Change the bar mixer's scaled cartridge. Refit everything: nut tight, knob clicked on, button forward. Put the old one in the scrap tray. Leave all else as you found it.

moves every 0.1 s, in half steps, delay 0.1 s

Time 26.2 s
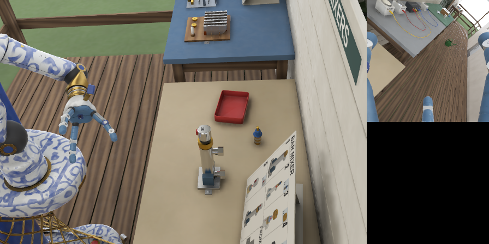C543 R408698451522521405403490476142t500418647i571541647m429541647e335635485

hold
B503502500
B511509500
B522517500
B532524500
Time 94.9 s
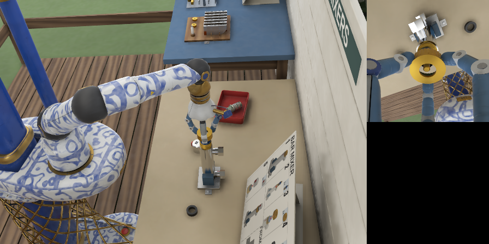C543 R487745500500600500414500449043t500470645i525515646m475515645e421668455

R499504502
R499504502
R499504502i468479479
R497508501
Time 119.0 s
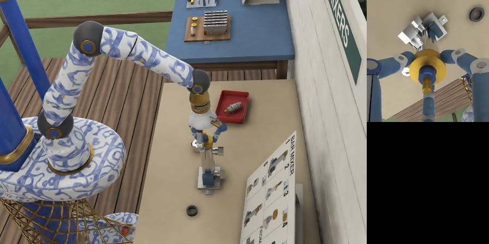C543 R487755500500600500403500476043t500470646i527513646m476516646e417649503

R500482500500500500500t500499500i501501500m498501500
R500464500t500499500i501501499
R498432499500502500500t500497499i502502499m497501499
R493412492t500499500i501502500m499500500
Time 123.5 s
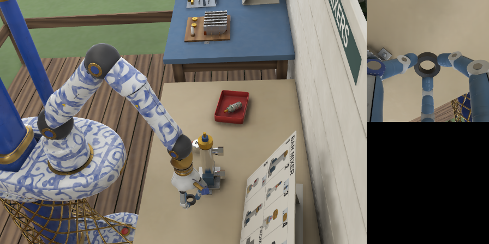C543 R471782466501600500403501477032t500475646i521512646m480511645e424655487

R498372499501490503500
R501372503501490503500
R506374510499490502500
R515386534499488502500
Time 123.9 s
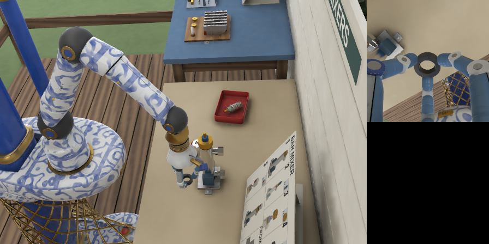C543 R471756466501600500405501470032t500475646i521512645m480511645e409645491

R529404563501486503500i487491494m514493494
R543436589501486503500
R551468605502488501500
R555488614502488501500e529512521
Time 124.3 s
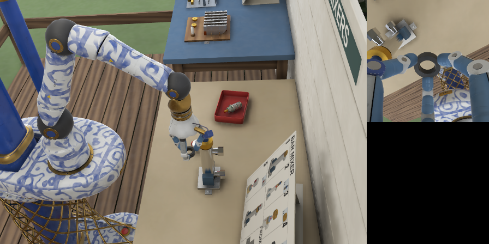C543 R476736477501600500408501462032t500475646i521511646m480512645e403642496

R550500609502490501500e536516521
R538522579500494500500
R521540544501496498500
R509544517
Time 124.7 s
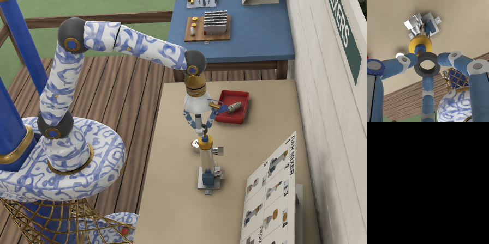C543 R485736497500600500410500456032t500475646i521511646m480512645e410645500

R502536504
R500520500
hold
hold
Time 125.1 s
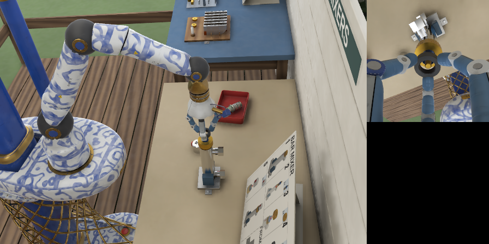C543 R487744501500600500411500455032t500475646i521511646m480512645e413646501

Ri486491493m512492494
hold
R498504499499500497500
R498508499500500493500
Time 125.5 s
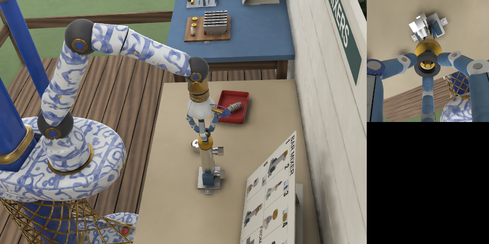C543 R487744501500600501411501455032t500475646i521511646m480512645e413646501

R498510499
R500510500499500497500
R500510500
R500510500
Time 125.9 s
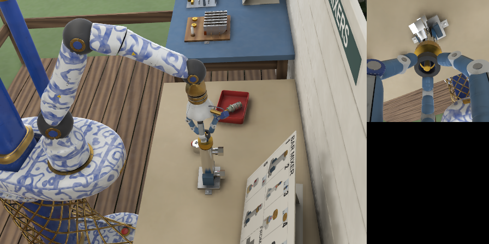C543 R487746500504600500411503455032t500475646i521511646m480511645e412646501

R500510500
R500510500
R500510500
R500508500
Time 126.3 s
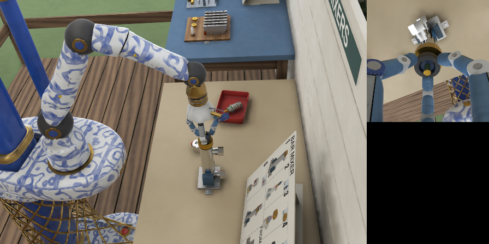C543 R487748500504600500411503455032t500475646i521511646m480511645e413646501

R500506500
hold
hold
hold
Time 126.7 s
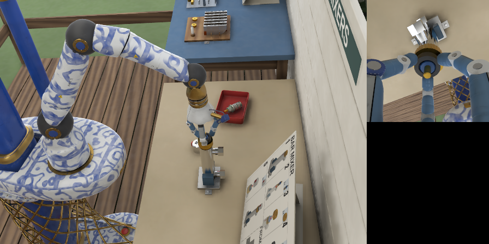C543 R487750500504600500411503455032t500475646i521511646m480511645e413647501

Rt500506498i493495497m506496498
R500500500500498500500t500501500i499500500m501500500
Rt500499500i501500500m499500500
R500496500500498500500t500498500i501501500m499501500
R500484500500498500500t500498500i502501500m498501500
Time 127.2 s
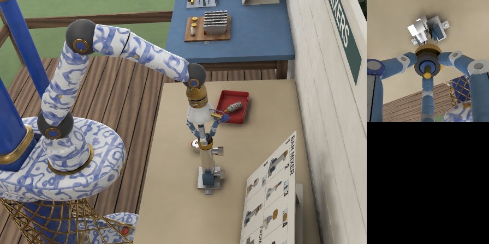C543 R487750501504600500411503454036t500473646i522512646m479512646e413647501

R500464500500496500500t500497500i502501500m498501500
R497438505500496500500
R494422519500490500500i503502500m497502500
R485440554499470502500t500493500i507505500m492505500
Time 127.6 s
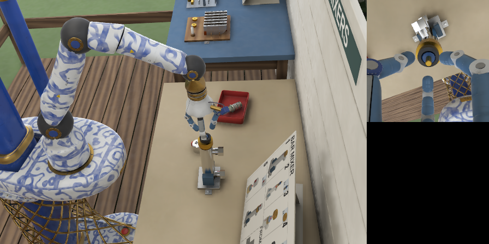C543 R487742501504600500412504452040t500470646i524513646m477513646e410645501

R478468587499448502500t500492500i508505500m491505500
R472492609498438503500i507504500
R471506615498434503500
R474528610499430502500
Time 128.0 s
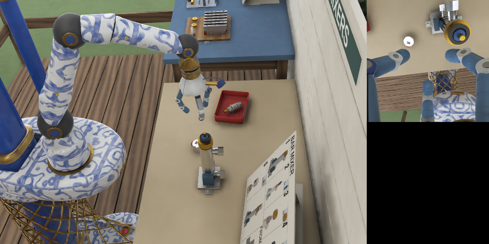C543 R483734516503600500431502427057t500463646i531518646m469518646e405643504

R479552594499426502500i501501500
R484582564499426502500
R490606538499430502500
R497620517501436503500
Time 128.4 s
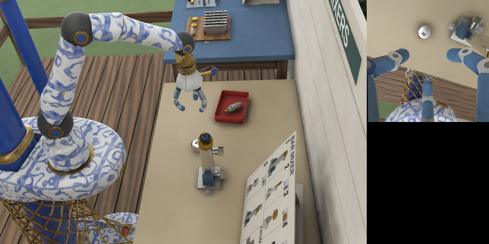C543 R477747536501600500483500401060t500462646i533519646m467519646e409645509

R500622504501442503500
R501614498500458500500e560542500
R501600498501474498500
R501576498501488498500
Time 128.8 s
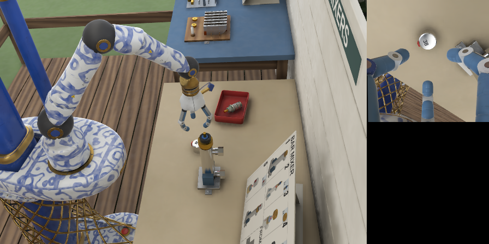C543 R477771538499600500520500402060t500462646i533519646m467519646e421653511

R501550498
R499524497
hold
R501500498500500500500
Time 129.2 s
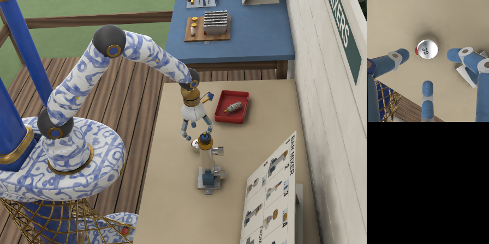C543 R477781538500600500523500403060t500462646i533519646m467519646e427658512

hold
hold
R500516500500494500500
R499534502500488500500
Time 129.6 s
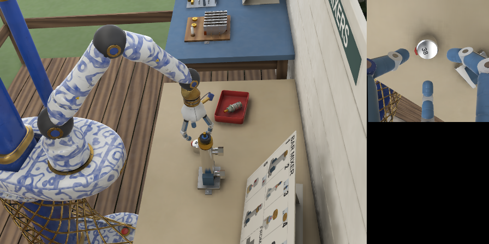C543 R477781538499600500523500403060t500462646i533519646m467519646e427658512

R499548502500488500500
R499552502500490500500t500502500i498499500m502499500
R500550500t500508500i493496500m506497500
R500546500t500511500i490494500m509495500
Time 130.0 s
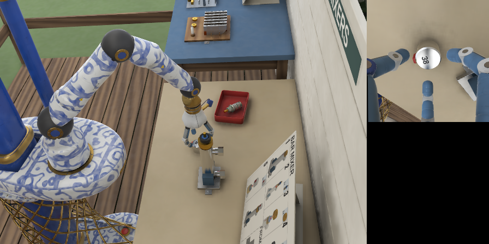C543 R477791538499600500531500405058t500463646i533519646m468518646e432663513

R500542500t500510500i490494500m509495500
R500536500t500506499i491495498m508495498
R498520499t500516494i480488491m520488491
R498508499t500525487i469482480m532482480
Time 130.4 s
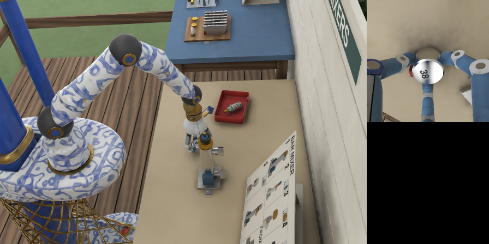C543 R477799538499600500531500405040t500473646i524514646m475514646e436669515

Rt500527486i468481479m533481479
Rt500526487m531482480
Rm531481480
Rt500526487i468481479m532481480
R500498500
R500484500
R500464500
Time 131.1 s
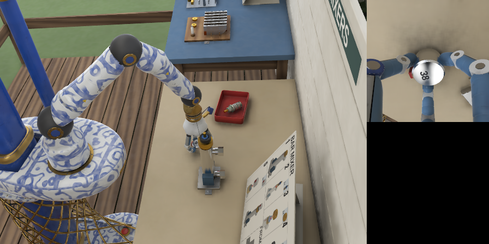C543 R477799538499600500531500405037t500474645i523514645m477514645e436669515

R498432499500498500500
R498408499500494500500
R500388500500490500500e448442470
R500378500500488500500e444444468
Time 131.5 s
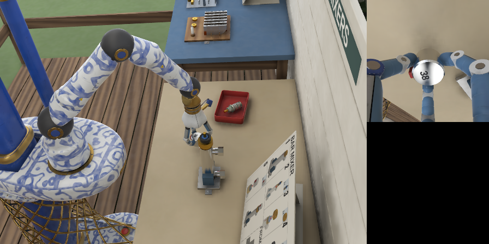C543 R477787538500600500533500406037t500474645i523514645m477514645e430661513

R498372499499486502500
R498372499499486502500
R500372496499486502500
R502376488499484502500
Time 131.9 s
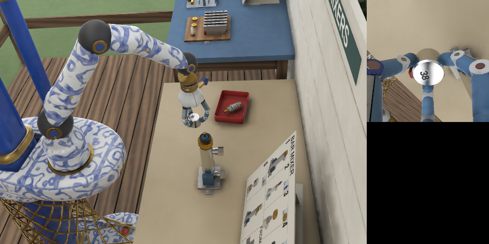C543 R477765538500600500541500409037t500474645i523514645m477514645e418650507

R509386464499482502500
R515402437499480502500
R523434407499482502500
R529464390499484502500
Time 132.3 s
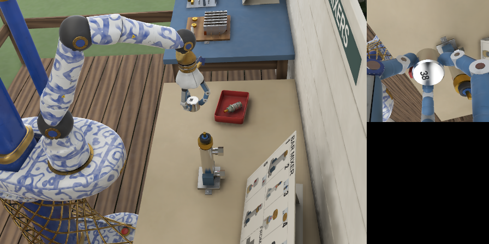C543 R479738531500600500553500415037t500474645i523514645m477513645e408644503

R532486384499484502500
R530496391499486502500
R522504413497490501500
R516510440498494499500
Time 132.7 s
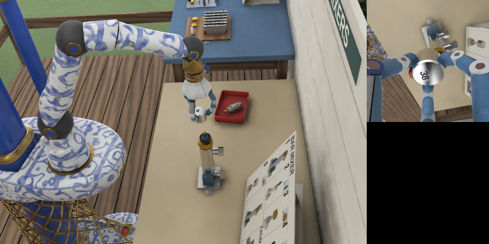C543 R484733511499600501561501421037t500474645i523514645m477513645e409644496

R508520470498496499500
R503526490
R500520500
hold
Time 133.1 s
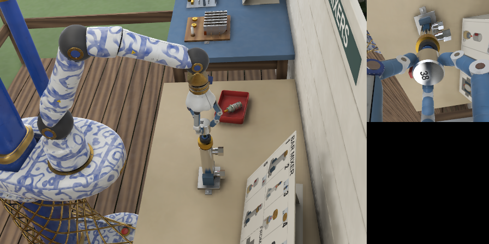C543 R487737500499600500565501424037t500474645i523514645m477513645e411646493

hold
hold
hold
R500502500
R501506503501500498500
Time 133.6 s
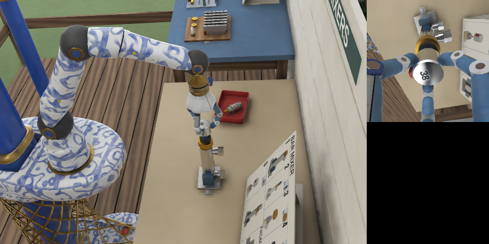C543 R487738501500600500565500424037t500474645i523514645m477513645e411646493

R501510503
R499510502
R500510500
R500510500i469480479m531480480
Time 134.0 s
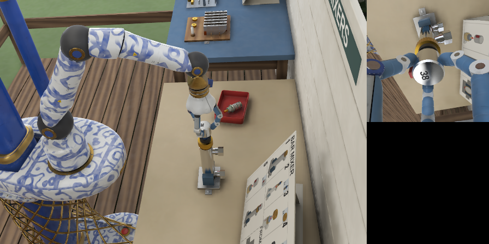C543 R487740501500600500565500424037t500474645i523514645m477513645e411646493

R500510500
R500510500
R500510500
R500510500
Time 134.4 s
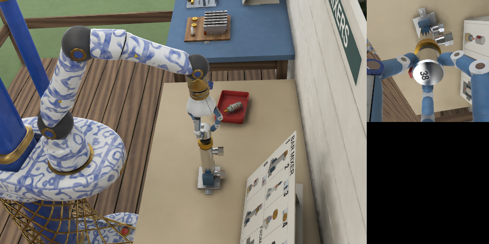C543 R487742501500600500565500424037t500474645i523513645m477513645e412646493

R500510500
R500510500
R500512500
R500516500
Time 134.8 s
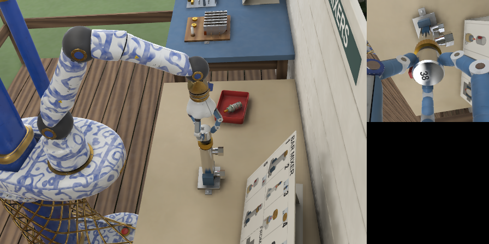C543 R487744501500600500565500424037t500474645i523513645m477513645e413647493

R502520501
R502522501
R502500501i468481479m533482479
hold
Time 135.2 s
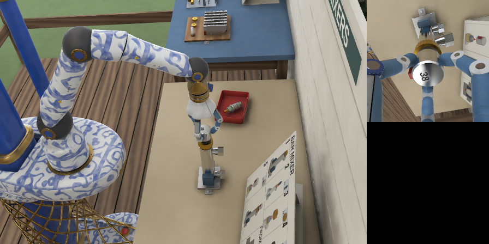C543 R487744501501600500565500424037t500474645i523514645m477513645e413647493

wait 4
R501500503
Rt500521490i474484484m527484485
R501498503t500516493i479487489m521487489
Rt500513495i483489492m517490492
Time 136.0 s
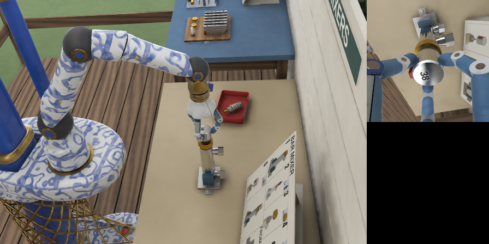C543 R487744501500600500565500424037t500474645i523514645m477513645e413647493

Rt500510496i486491494m515491494
Rt500509497i488492495m513492495
Rt500506498i491494497m509495497
R501502503t500502499i497498499m504498499
Rt500500499i500500499m500500499
Rt500499500i501500500m499500500
R500502500t500499500i501500500m499500500
Rt500498500i502501500m499501500
Rt500494500i505503500m497502500
Rt500494500i506503500m495503500
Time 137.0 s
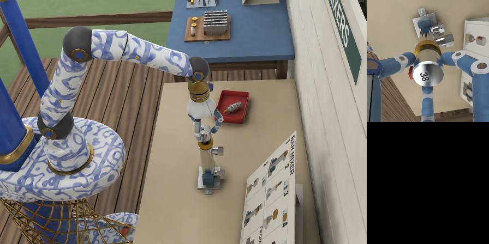C543 R487744501500600500565500424043t500471645i525515646m473515646e413647493

Rt500495501i505502501m496502501
Rt500497501
R500498500t500496501i504502501m497502501
R500484500t500492500i507504500m494504500
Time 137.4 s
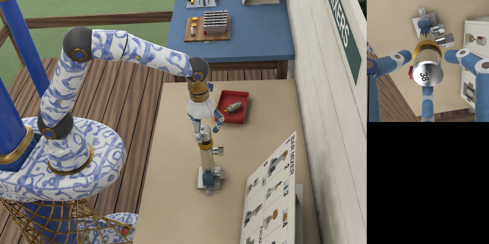C543 R487744501500600500565500424054t500465646i530518646m469517646e413647493

R500468500t500493500
R499450502
R498438503
R494434515501498494500t500494500i505503500m494503500
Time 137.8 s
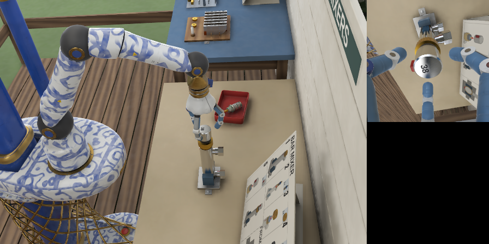C543 R487740501500600500565500424068t500458646i536521647m464521647e411646493

R489434528502494485500t500490500i509505500m491505500
R480434551504488468500
R474434570505484455500t500494500
R470438577505482450500
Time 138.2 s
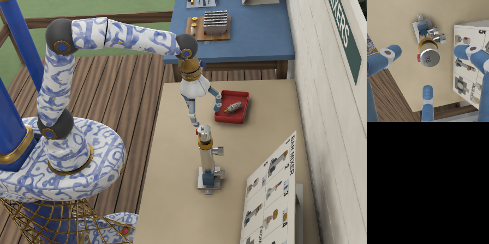C543 R486726505508600501567496426082t500451646i542525647m457524647e399640496

R473444572507484456500
R481458554505488466500
R487472534503492479500
R493486517501496489500
